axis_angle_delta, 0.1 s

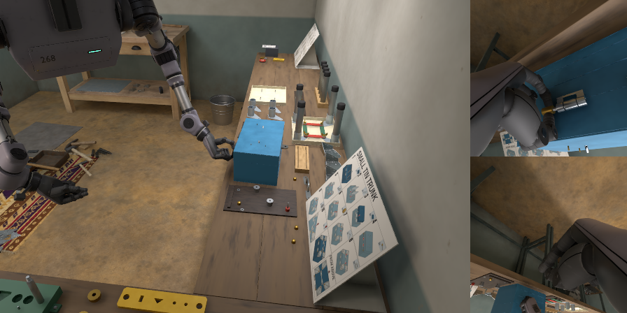R 93 -85 929, 43 90 -4, -26 8 -96, 0, tips 9 45 121, 20 47 125, 5 43 69, -12 41 60, -27 38 55. L 169 500 907, 74 67 0, -20 22 95, 1, tips 15 -35 108, 22 -56 110, 5 -45 63, -12 -43 56, -28 -40 50. Base. Camera 1065 -195 1623, -66 51 -55, 61 79 0

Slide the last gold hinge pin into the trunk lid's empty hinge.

right thumb: 0.2 0.1 0.0; index: 0.0 0.0 0.0; middle: 0.0 0.0 0.1; ring: 0.0 0.0 0.0; little: 0.0 0.0 0.0
left position: 0.0 0.0 0.0; gripper: 0.2; thumb: 0.0 0.1 0.0; index: 0.0 -0.1 0.0; middle: 0.0 0.0 0.0; ring: 0.0 0.1 0.1; little: 0.0 0.0 0.0
